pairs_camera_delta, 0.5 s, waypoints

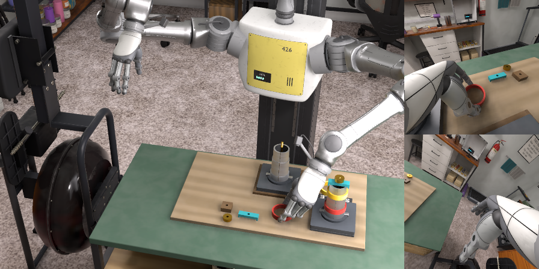R -217 -167 1812, 1 82 58, -40 53 -74, 104, tips 9 -10 133, 25 112 135, 7 113 135, -11 113 131. L 230 216 1665, -45 66 61, 24 -56 79, 35, tips 13 -14 134, 17 -83 135, 7 -47 77, -11 -44 69. Base. Camera 2029, -1 -82 -58

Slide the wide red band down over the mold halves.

R: position x=+0 y=+1 z=+0 thumb thumb_x=+0 thumb_y=+0 thumb_z=+0 index index_x=+0 index_y=+0 index_z=+0 | L: position x=+0 y=-10 z=-8 rotation rx=-0.2 ry=+0.0 rz=+0.0 grip=-15 thumb thumb_x=+2 thumb_y=-30 thumb_z=-6 index index_x=+2 index_y=+28 index_z=-7 middle middle_x=+0 middle_y=+0 middle_z=-6 ring ring_x=+0 ring_y=-1 ring_z=-6
